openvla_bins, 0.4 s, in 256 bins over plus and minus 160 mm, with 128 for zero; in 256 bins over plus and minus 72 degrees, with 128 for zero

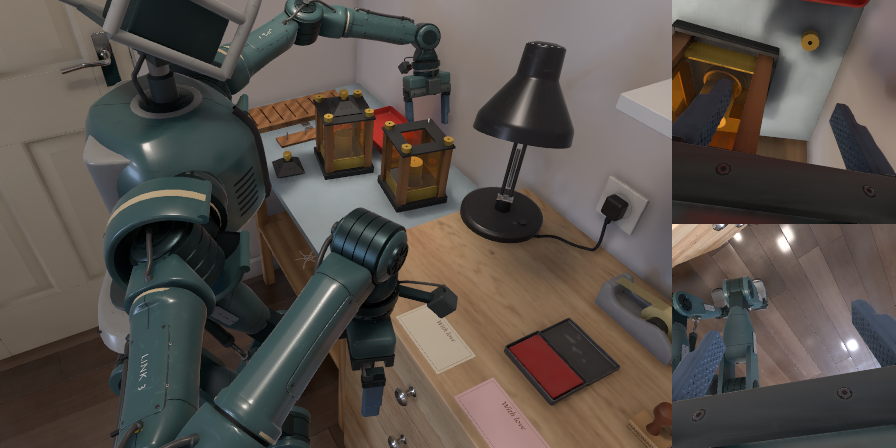R 33 177 649, 0 75 66, 13 66 -74, 110. L 236 -261 1315, 11 90 41, 94 -23 25, 86. Base. Camera 1597, 0 -75 -67

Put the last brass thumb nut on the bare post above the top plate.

128 128 128 128 128 128 255 128 143 137 129 128 128 199 128 128 128
